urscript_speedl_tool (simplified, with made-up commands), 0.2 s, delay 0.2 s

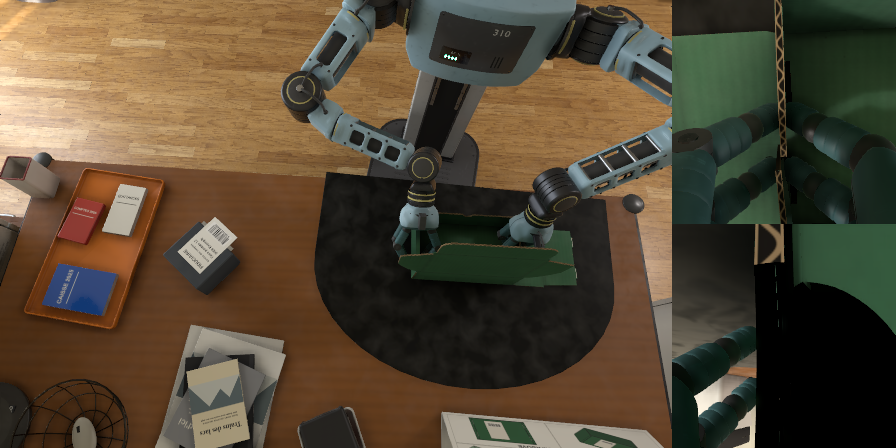R 166 942 258, -4 66 -75, 100 -1 -6, 26, tips 19 -21 131, 19 21 131, -19 21 131, -19 -20 131. L 400 952 273, -4 96 -28, -99 0 14, 0, tips 19 5 130, 19 -7 130, -19 -8 126, -19 6 127. Base. Camera 980, -2 94 34, 100 2 0

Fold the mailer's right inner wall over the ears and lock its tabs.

right: speedl(in_tool([0.000, 0.000, 0.000, 0.00, 0.00, 0.00]), a=5)
right: rq_move(224)
right: set_thumb([0.000, 0.021, 0.000])
right: set_index([0.000, 0.007, 0.001])
right: set_middle([0.000, -0.017, 0.000])
right: set_ring([0.000, 0.014, 0.002])
left: speedl(in_tool([0.000, 0.000, 0.000, 0.00, 0.00, 0.00]), a=5)
left: rq_move(255)
left: set_thumb([0.000, 0.000, 0.000])
left: set_index([0.000, 0.000, 0.000])
left: set_middle([0.000, 0.000, 0.000])
left: set_ring([0.000, 0.000, 0.000])
set_base([0.000, 0.000, 0.00])
